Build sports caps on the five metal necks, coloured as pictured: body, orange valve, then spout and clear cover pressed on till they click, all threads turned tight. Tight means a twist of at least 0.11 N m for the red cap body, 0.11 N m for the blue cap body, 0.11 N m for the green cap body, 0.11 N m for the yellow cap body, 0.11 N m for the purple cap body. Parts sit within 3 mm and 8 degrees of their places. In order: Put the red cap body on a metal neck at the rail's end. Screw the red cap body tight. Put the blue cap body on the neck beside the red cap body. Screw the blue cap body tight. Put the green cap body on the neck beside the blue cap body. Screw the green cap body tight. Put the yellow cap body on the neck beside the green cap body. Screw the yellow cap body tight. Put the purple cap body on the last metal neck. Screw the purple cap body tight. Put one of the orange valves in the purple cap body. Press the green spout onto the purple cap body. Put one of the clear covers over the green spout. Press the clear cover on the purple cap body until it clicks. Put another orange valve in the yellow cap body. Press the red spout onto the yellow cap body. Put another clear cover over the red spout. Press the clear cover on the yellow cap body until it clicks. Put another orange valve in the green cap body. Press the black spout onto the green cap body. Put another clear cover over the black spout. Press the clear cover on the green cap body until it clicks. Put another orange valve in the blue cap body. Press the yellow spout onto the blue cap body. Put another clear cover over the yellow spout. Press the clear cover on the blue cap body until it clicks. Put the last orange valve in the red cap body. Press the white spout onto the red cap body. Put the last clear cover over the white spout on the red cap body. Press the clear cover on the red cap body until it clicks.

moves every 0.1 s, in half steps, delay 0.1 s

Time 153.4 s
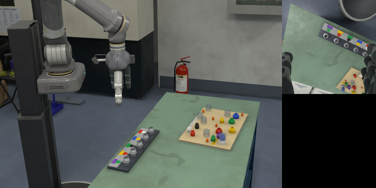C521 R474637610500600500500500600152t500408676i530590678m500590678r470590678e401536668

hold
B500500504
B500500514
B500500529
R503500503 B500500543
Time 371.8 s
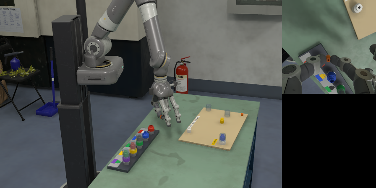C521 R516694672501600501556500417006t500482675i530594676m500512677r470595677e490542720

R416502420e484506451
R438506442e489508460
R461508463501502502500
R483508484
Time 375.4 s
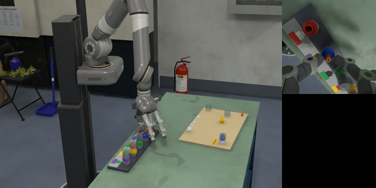C521 R498704656501600499556499417023t500475675i530610668m500521677r470611668e488547701

R504476502t500501500i500510492r500510492
R517474508500494500500i500506495
R536478516500488500500t500496500i500504497m500505500r500504496
R565486526500478500500
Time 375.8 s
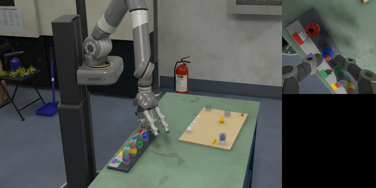C521 R500699657501600499558498419025t500475676i530623659m500523678r470623659e487545705

R593496541500468500500i500501499
R613500550500460500500r500501499
R622500554500458500500
R625500554500458500500i500503497
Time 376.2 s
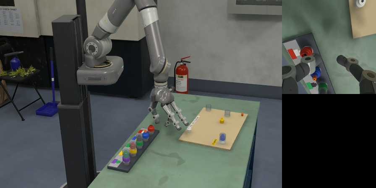C521 R522698666501600499577498436033t500471676i530622659m500527678r470624657e492546712

R625500554499458498500
R625500554501456497500
R625500554501456497500
R624500553501458497500
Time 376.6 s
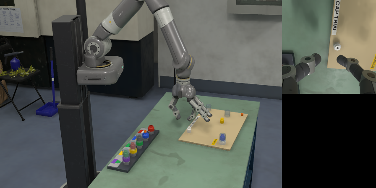C521 R549698678502600500593498465034t500471676i530622659m500527678r470624657e502551719

R625500554499458498500
R625500554499458498500e545544524
R622500554501458497500e546548521
R615500549501460497500
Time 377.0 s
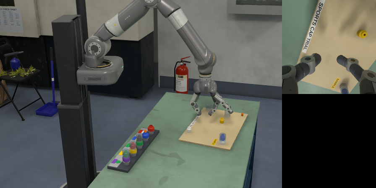C521 R577698690502600500600498496034t500471676i530622659m500527678r470624657e512560724

R604502544501464497500
R577506533501474497500
R545508519498484497500
R519508507
